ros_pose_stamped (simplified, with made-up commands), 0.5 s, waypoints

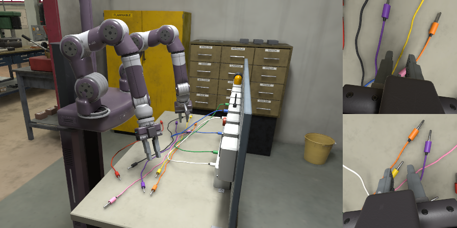R 330 -217 93, 32 -25 -91, -70 -72 -4, 27. L 344 265 69, -2 40 -92, 96 27 10, 27. Base. Camera 615 -1034 591, -24 91 -35, 96 27 2
right_pose: {position: {x: 0.3295, y: -0.2167, z: 0.0925}, orientation: {x: 0.904, y: -0.373, z: 0.201, w: 0.058}}
right_gripper: {position: 0.0272}
left_pose: {position: {x: 0.3443, y: 0.2646, z: 0.0693}, orientation: {x: -0.582, y: -0.787, z: -0.158, w: 0.131}}
left_gripper: {position: 0.0267}
base: {forward: 0.0000, left: 0.0000, turn_left: 0.000}

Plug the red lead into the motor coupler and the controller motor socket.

right_pose: {position: {x: 0.3102, y: -0.2680, z: 0.0680}, orientation: {x: 0.880, y: -0.426, z: 0.192, w: 0.087}}
left_pose: {position: {x: 0.3252, y: 0.2773, z: 0.0704}, orientation: {x: -0.472, y: -0.858, z: -0.100, w: 0.174}}
base: {forward: 0.0001, left: 0.0000, turn_left: 0.000}
